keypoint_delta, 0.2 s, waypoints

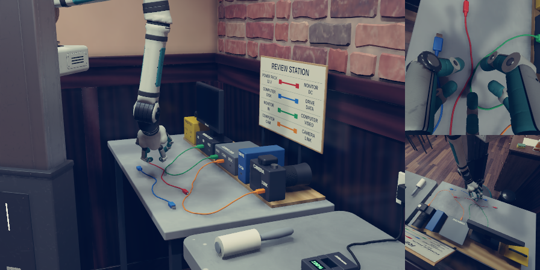R -171 466 1607, 3 73 68, 95 18 -24, 48, tips 0 -32 147, 30 -10 147, 19 26 147, -19 26 147, -31 -10 147. Base. Camera 550, 0 24 97, 100 1 0

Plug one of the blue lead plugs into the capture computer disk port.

R492503503476504485470503506t500500500i499501500m500500500r500499500l501500500 B500500500
